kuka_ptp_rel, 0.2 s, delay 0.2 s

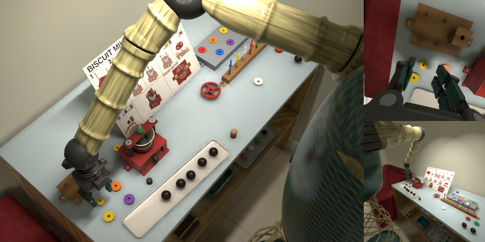R joints 105 -13 43 85 -63 -44 -96, 676 251 874, -1 0 -100, -8 -100 0, 52. Torso joints 791. Base. Camera 146 552 2062, 33 -46 -83, -81 -58 0

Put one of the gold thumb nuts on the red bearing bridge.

PTP_REL {A1 -0.12, A2 -0.05, A3 -0.10, A4 -0.37, A5 0.70, A6 -0.07, A7 -0.64}
